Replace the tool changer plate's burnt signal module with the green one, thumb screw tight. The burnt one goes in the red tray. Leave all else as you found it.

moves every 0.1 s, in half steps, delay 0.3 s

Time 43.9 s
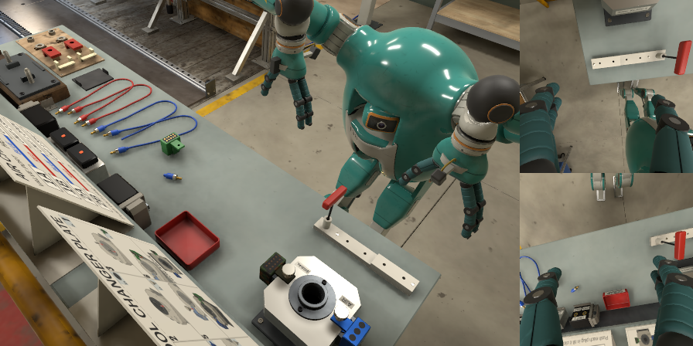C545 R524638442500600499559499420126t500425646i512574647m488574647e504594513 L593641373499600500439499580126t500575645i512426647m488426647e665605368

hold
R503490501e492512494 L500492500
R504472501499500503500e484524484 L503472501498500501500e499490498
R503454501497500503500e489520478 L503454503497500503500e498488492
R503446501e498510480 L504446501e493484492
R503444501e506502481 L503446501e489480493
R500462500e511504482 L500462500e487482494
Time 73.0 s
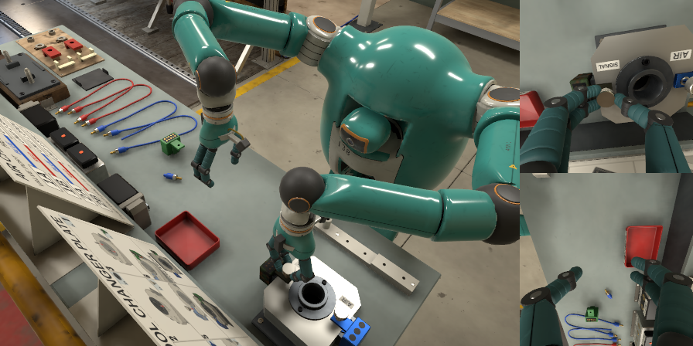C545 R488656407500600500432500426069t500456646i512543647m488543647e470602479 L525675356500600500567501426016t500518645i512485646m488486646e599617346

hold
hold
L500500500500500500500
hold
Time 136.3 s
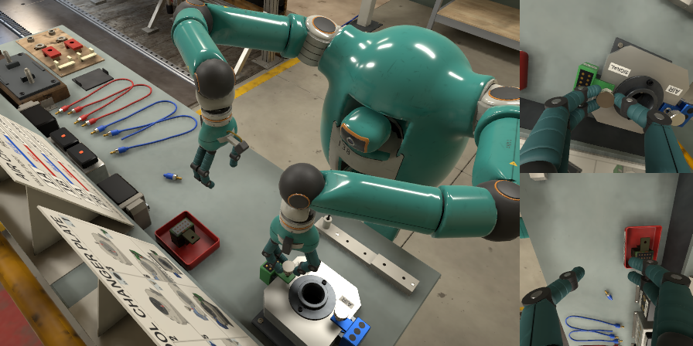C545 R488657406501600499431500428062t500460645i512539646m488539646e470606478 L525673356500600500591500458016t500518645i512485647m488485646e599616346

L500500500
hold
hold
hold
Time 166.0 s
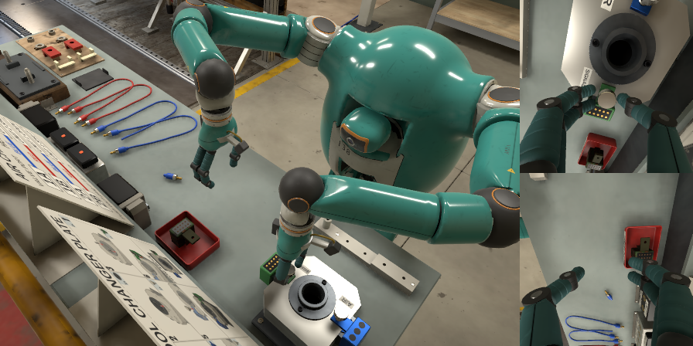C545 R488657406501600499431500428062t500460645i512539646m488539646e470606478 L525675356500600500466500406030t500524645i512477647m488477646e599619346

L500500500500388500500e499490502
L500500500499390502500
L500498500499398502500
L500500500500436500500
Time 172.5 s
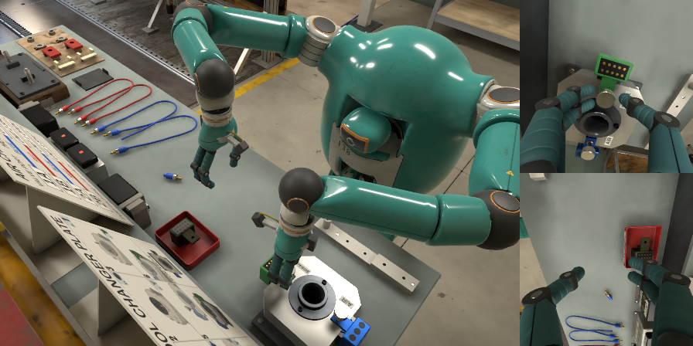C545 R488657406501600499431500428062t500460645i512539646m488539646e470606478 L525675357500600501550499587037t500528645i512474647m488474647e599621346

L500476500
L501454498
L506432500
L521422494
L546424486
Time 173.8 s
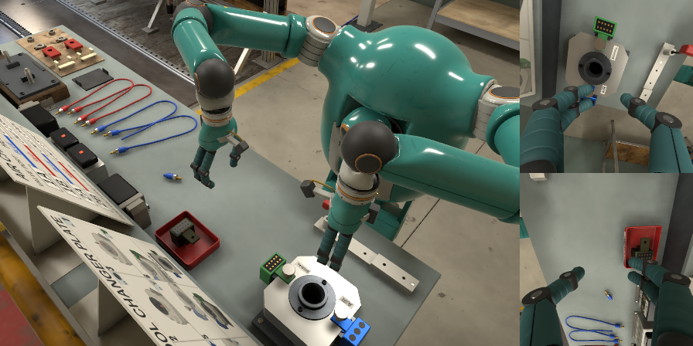C545 R488657406501600499431500428062t500460645i512539646m488539646e470606478 L545646350500600500550500586040t500529645i512472647m488472647e618604341

L501498498
hold
hold
hold
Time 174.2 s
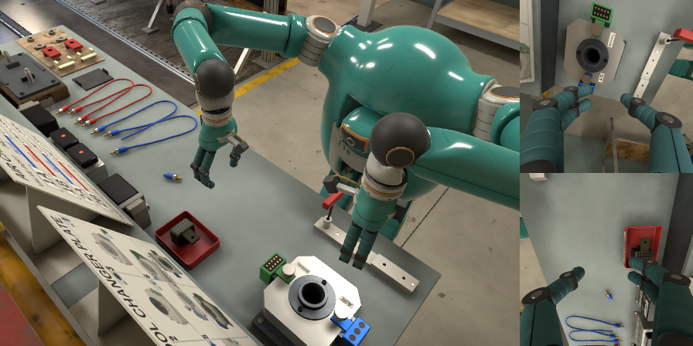C545 R488657406501600499431500428062t500460645i512539646m488539646e470606478 L552642349500600500550500586040t500529645i512472647m488472647e624602340

hold
hold
hold
hold
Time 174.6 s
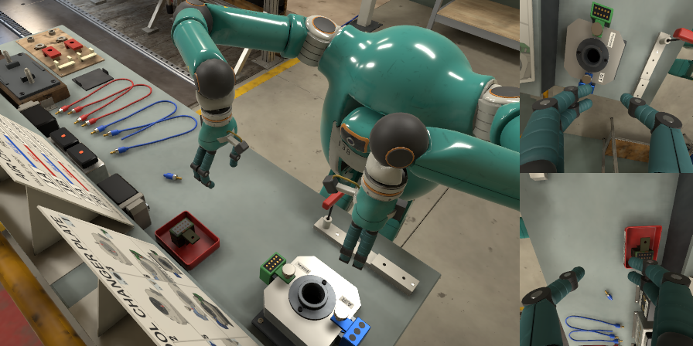C545 R488657406501600499431500428062t500460645i512539646m488539646e470606478 L551642348500600500550500586040t500529645i512472647m488472647e624602340

hold
hold
hold
hold
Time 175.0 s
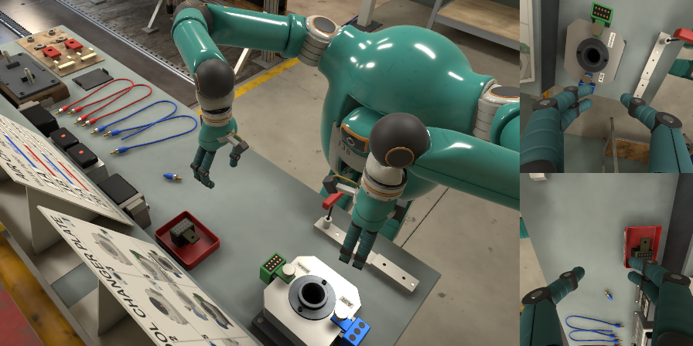C545 R488657406501600499431500428062t500460645i512539646m488539646e470606478 L551642348500600500550500586040t500529645i512472647m488472647e624602340

done
